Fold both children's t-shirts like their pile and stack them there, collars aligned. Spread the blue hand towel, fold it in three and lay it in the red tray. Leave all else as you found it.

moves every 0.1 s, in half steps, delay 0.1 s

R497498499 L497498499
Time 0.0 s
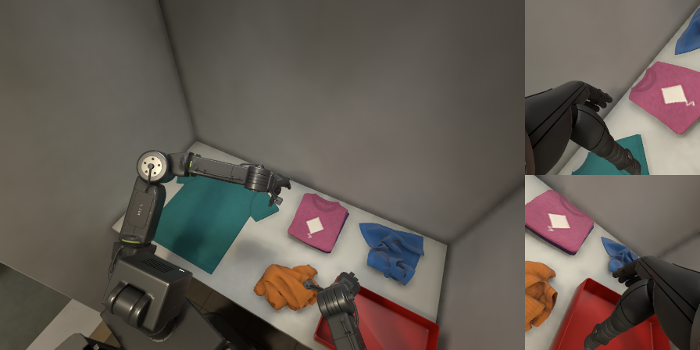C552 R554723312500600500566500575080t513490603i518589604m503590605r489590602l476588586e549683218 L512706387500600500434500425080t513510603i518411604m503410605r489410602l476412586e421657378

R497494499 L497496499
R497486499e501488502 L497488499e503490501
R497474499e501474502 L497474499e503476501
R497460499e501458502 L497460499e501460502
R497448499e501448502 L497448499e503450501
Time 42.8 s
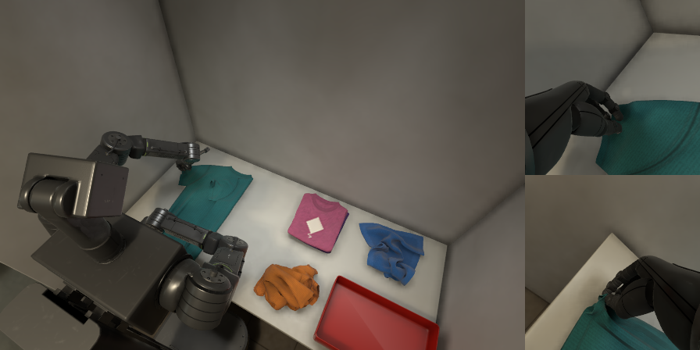C552 R383762378500600500413500549000t513542601i519548606m502547605r490541603l477543592e472715336 L409757461503600498575497434003t510467606i522450603m503451604r489450603l477450592e372672410

L492504498505496504500t501507500i498497501m500496500r500496500l500495500
L493504500505498504500t501502499i498500501m499500500r501500500l500499500
L492504498503498505500t502507499i499495501m500494500r500494500l500494500
L493504500502498503500t501501499i499500500m500499500r500499500l500499500
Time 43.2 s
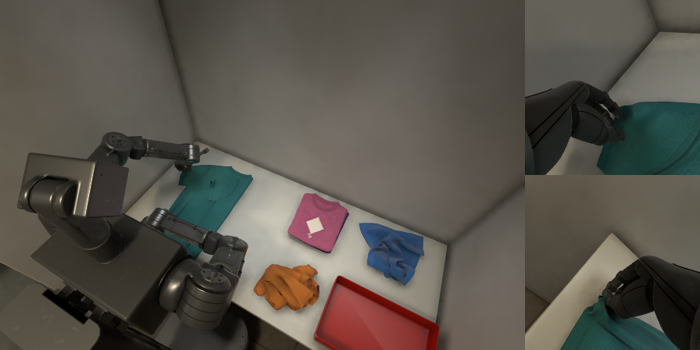C552 R383762378500600500413500549000t513542601i519548606m502547605r490541603l477543592e472715336 L407758462500600500577500436013t510473606i521448604m503448605r489448603l477446592e372672410

L493504500502498503500t501506499i499495500m500495500r500495500l500495500
L493506500t501502500i498498501m500499500r500498500l500498500
L493506500t501507500i498493501m500493500r500493500l500493500
L493508500503498501500t501502500i499498500m500498500r500497500l500498500
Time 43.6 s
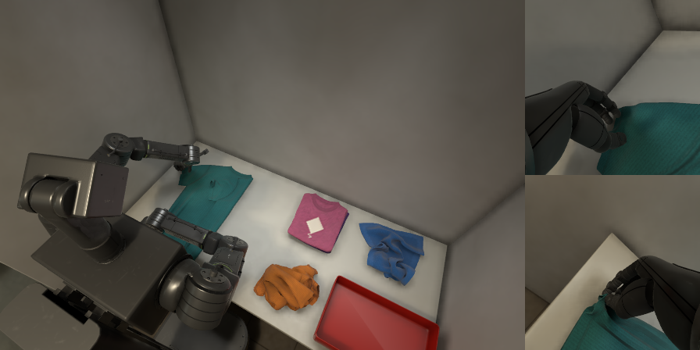C552 R383762378500600500413500549000t513542601i519548606m502547605r490541603l477543592e472715336 L406759462498600501577502436020t511477605i520445604m503444605r489444603l477442592e373673410

L493508500t501507499i499493500m500493500r500493499l500493500
L494510499t501509499i499491500m500491500r500491499l501492500
L496516500r500492500
L496520500t500505500l500495500
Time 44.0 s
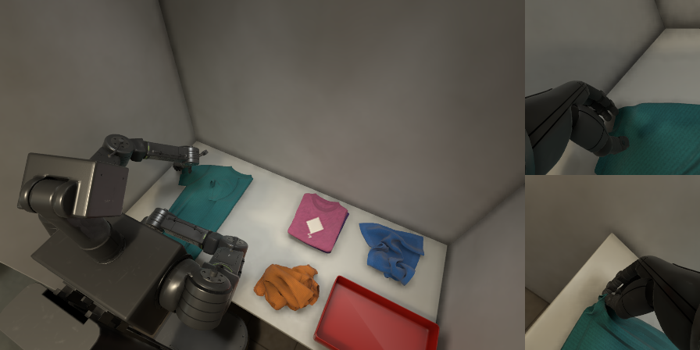C552 R383762378500600500413500549000t513542601i519548606m502547605r490541603l477543592e472715336 L404761463498600502578503437036t512485604i518436605m503436605r489436602l477434592e373674410

L497524499
L499524498
L501520497
L501512497
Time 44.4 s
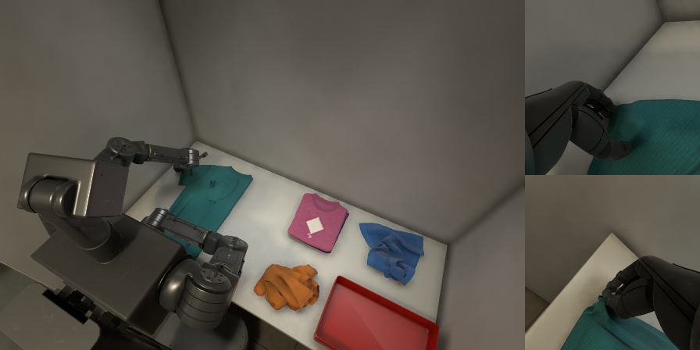C552 R383762378500600500413500549000t513542601i519548606m502547605r490541603l477543592e472715336 L403765463498600502578503437045t512490604i517432605m503431605r489431602l477429592e374677409

L501506497
hold
Lt501500500
hold
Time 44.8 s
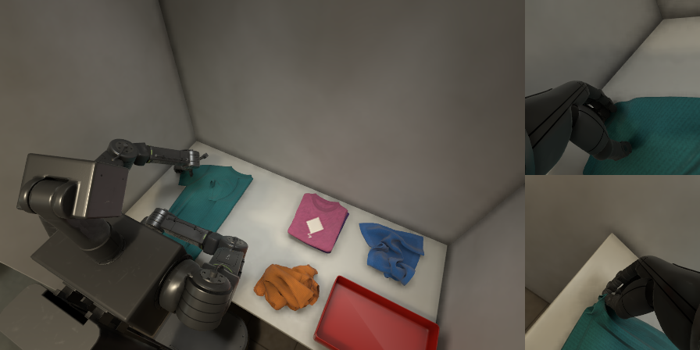C552 R383762378500600500413500549000t513542601i519548606m502547605r490541603l477543592e472715337 L404766463498600502578503437045t512490604i517432605m503431605r489431602l477429592e375679409

hold
Lt501500501
Lt501499500i500501500m500501500r500501500l500501500
L503504493t501499500
L505504492r500504500l500504499
L506504491t501493500i500504500m500502500r500506500l500506499
L506502491t501488499i500507500m500503500
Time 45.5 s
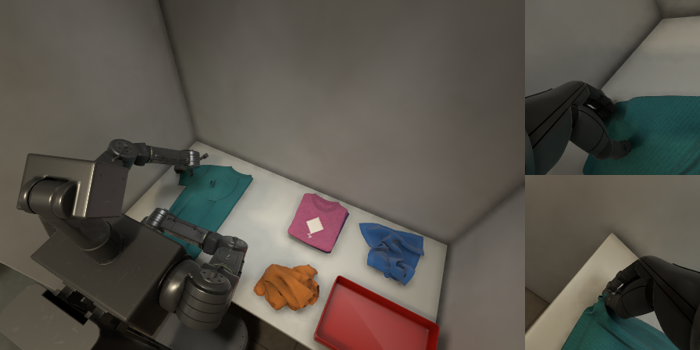C552 R383762378500600500413500549000t513542601i519548606m502547605r490541603l477543592e472715337 L404766463498600502578503437043t512488604i517433605m503432605r489434602l477432592e375679409

L506502491t502485498i500508499m500505499l500503500
L506502494t501486498i500508499m500505499r500503500l500503500
L506502494t501490498i500507499m500506499r500505500l500505500
L506500491t501493499i500506499m500505500r500505500l500505500
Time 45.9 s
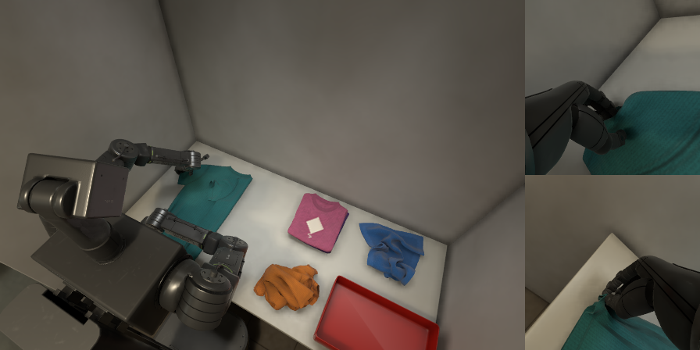C552 R383762378500600500413500549000t513542601i519548606m502547605r490541603l477543592e472715337 L405767462498600502578503437021t513473602i517442604m503438604r489439602l477438591e375679409

L506500491t501495499i500505499m500504500r500505500l500505500
L506500491t500495499i500504499m500504500r500504500l500504500
L506500491i500504500r500504500l500503500
L506500491t500497499m500503500r500503500l500503500
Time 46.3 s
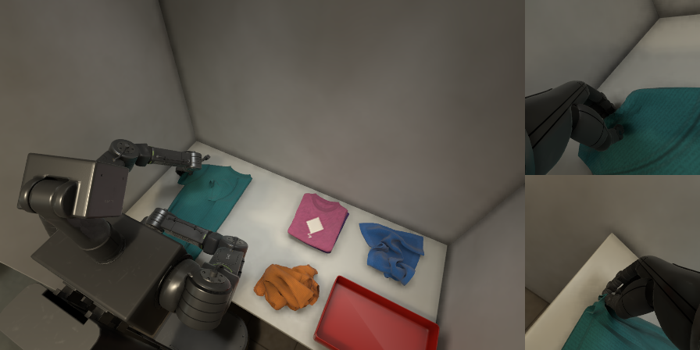C552 R383762378500600500413500549000t513542601i519548606m502547605r490541603l477543592e472715337 L406767461497600502578503437009t514467601i517447603m503444604r489445602l476443591e376679408

L507500493t500497499i500503500m500503500r500503500l501503500
L507500493i500503500
L507500493t500497500r500502500l500502500
L506500491i500503500m500502501r500502500l500502500
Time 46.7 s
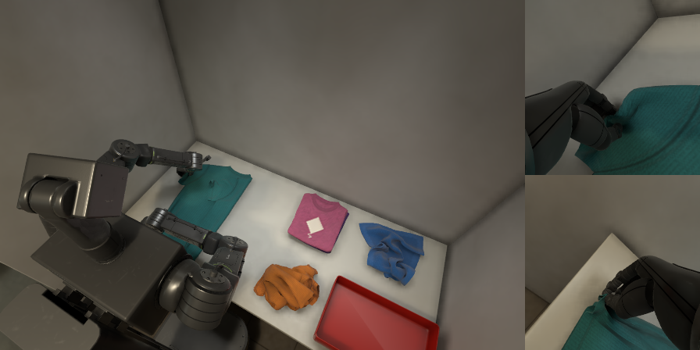C552 R383762378500600500413500549000t513542601i519548606m502547605r490541603l477543592e472715337 L407767460498600503578504437004t513465601i517450604m503447603r489448602l477447591e376679408

L506500491t501496499i500504499r500502500l500502500
Lt501495499m500503500r500503500l500502500
Li500505499l500502500
Lm500502500l500502500
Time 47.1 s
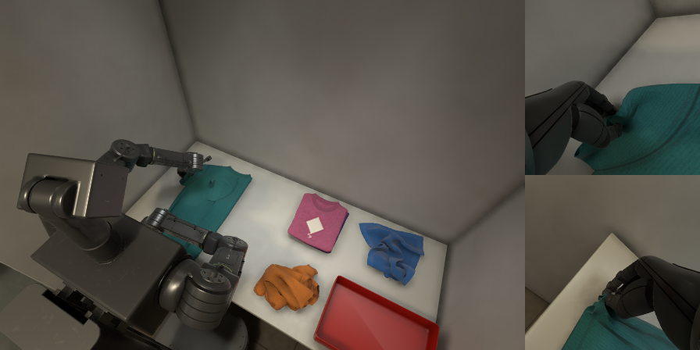C552 R383762378500600500413500549000t513542601i519548606m502547605r490541603l477543592e472715337 L408767459498600503578504437002t514464602i518450604m503449604r489451603l477449591e377679408

Lt500494498m500502500r500502500l500502500
Li500506498l500502500
L502502496m500502500r500502500
Lt500493498i499507498l500501500
hold
Lm501502499l500501500
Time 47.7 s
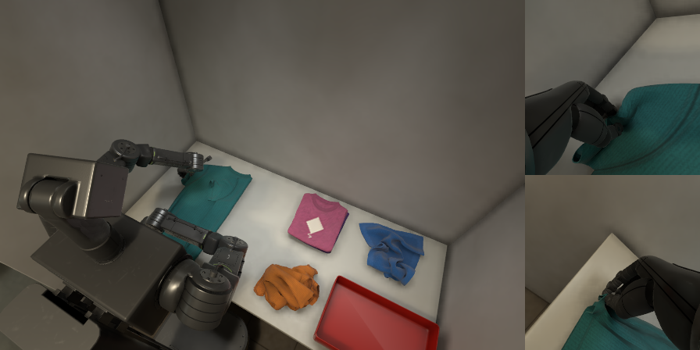C552 R383762378500600500413500549000t513542601i519548606m502547605r490541603l477543592e472715337 L408767459498600503578504437001t514464602i518451605m503451604r489454603l477452591e377679408

Lt501492497i500508498r500501500
Ll500501500
Lm500502500
Lm500503500r500501500l500501500
hold
L501502497i499508497
Lt500491497r500501500l500501500
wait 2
Li500509497m500503499
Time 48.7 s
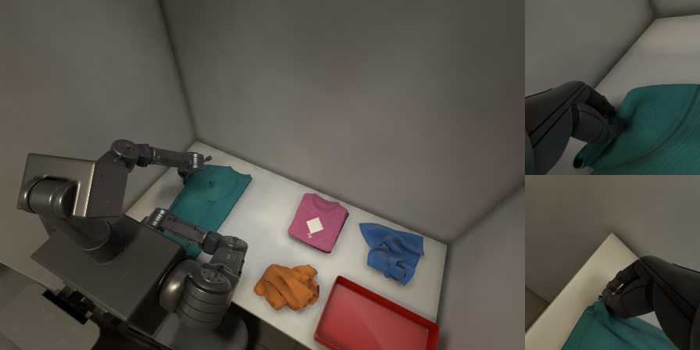C552 R383762378500600500413500549000t513542601i519548606m502547605r490541603l477543592e472715337 L408766459498600503578504437000t514464603i517451605m504452605r489456603l476455591e377679408

Lt501491496
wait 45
R502496496 L502490496497502499500e502490503
R506492494501500502500 L507476496496502498500
R512486493502500503500 L513456494494504494500
R515482490503500505500 L521442492492504491500e486456511
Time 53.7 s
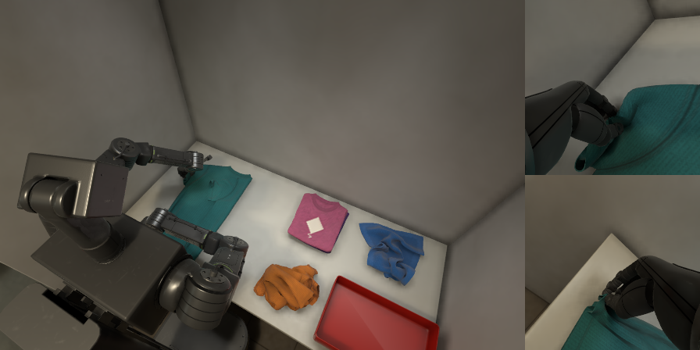C552 R383761378499600500413499549000t513542601i519548606m502547605r490541603l477543592e472715336 L409764459498600501577502436000t514464603i518451605m504453605r489456603l476455591e377678409

R517484489503500505500 L528440485491506489500e487448510
R516486488503500505500 L533444484490508487500e495456510
R516490488 L540452477490508487500e497464507
R516490488502500503500 L546456476488508489500e505462504
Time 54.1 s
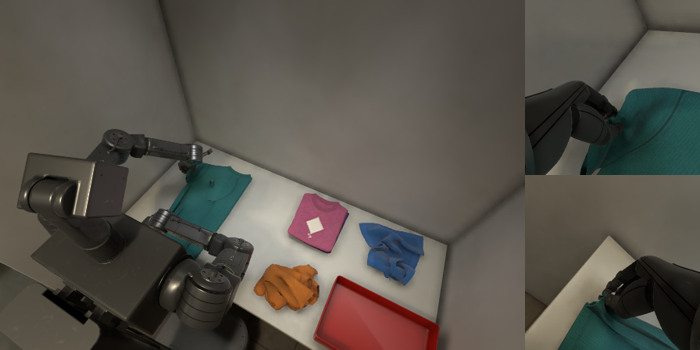C552 R386759377497600502413496549000t513542601i519548606m502547605r490541603l477543592e476716335 L413756457504600497575495434000t514465603i518451605m504453605r489456603l476455591e374670411

R517492489502500503500 L552460470488510489500e515464505
R517492489503500505500 L558464468488512489500e518468503
R517494489503500505500 L557474467488512489500t500490496
R519496488503500505500 L558484468489512490500
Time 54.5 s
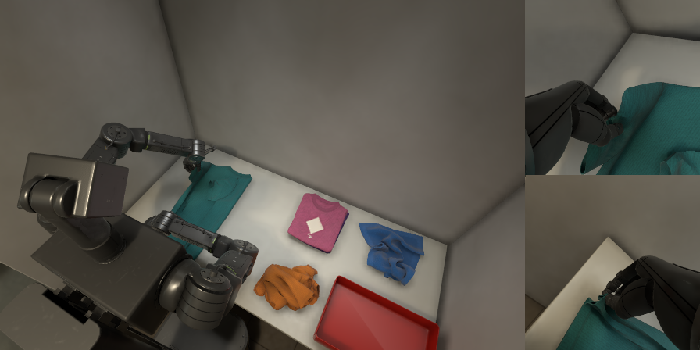C552 R389757375494600504413493549000t513542601i519548606m502547605r490541603l477543592e480717334 L423749452511599489570484430000t514465603i518451605m504453605r489456603l476455591e375663412

R519502488503500505500 L556500469489512490500
R520506487503500505500 L555516471489514490500
R522510486503500508500 L555532471489514490500
R524514485504500507500 L550542471489514490500
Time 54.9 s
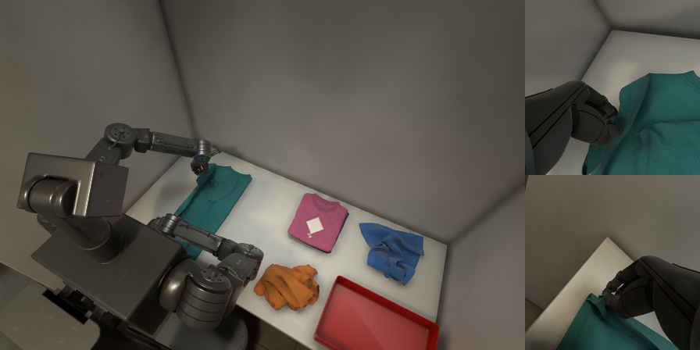C552 R392758373491599506413489548000t513542601i519548606m502547605r490541603l477543592e484717331 L433749447516597481563475426000t514465603i518451605m504453605r489456603l476455591e379664411

R522518486504500507500 L545548474490514492500r500501500
R519520486504500507500 L537550477490512492500
R516520488503500505500 L529546482494510494500
R513518490503500505500t504524485 L520536487497506495500
